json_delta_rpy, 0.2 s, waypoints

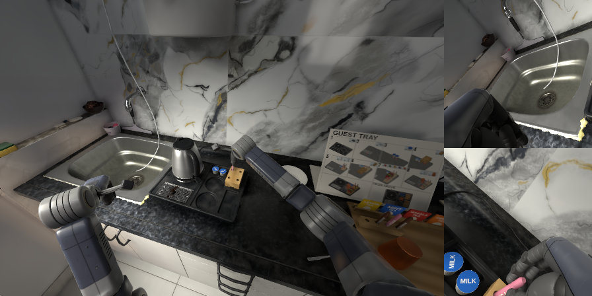R 688 -39 948, 8 6 -99, 99 -7 8, 0, tips 15 39 124, 24 58 126, 6 52 125, -10 43 56, -22 42 51. L 442 395 1006, 21 13 -97, -83 -50 -25, 0, tips 21 -44 80, 17 -48 125, 6 -44 74, -10 -40 66, -22 -39 60. Base. Camera 120 3 1472, 80 2 -61, 3 -100 0

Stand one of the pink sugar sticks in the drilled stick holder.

{"right": {"position": {"x": 0.1, "y": -0.6, "z": -1.8}, "rotation": {"roll": -0.1, "pitch": 0.2, "yaw": -0.1}, "grip": 0.04, "thumb": {"thumb_x": 0.0, "thumb_y": -2.0, "thumb_z": 0.0}, "index": {"index_x": 0.0, "index_y": 2.0, "index_z": 0.0}, "middle": {"middle_x": 0.0, "middle_y": 2.0, "middle_z": 0.0}, "ring": {"ring_x": -0.5, "ring_y": -0.3, "ring_z": 0.2}, "little": {"little_x": 0.7, "little_y": -0.8, "little_z": 0.9}}, "left": {"position": {"x": 0.3, "y": 0.1, "z": 0.0}, "thumb": {"thumb_x": 0.5, "thumb_y": 0.3, "thumb_z": 0.2}, "index": {"index_x": 0.3, "index_y": -0.3, "index_z": 0.1}, "middle": {"middle_x": 0.0, "middle_y": 0.0, "middle_z": -0.1}, "ring": {"ring_x": 0.0, "ring_y": 0.0, "ring_z": 0.3}, "little": {"little_x": 0.1, "little_y": 0.2, "little_z": -0.1}}, "base": {"forward": 0.0, "left": -0.1, "turn_left": 0.0}}
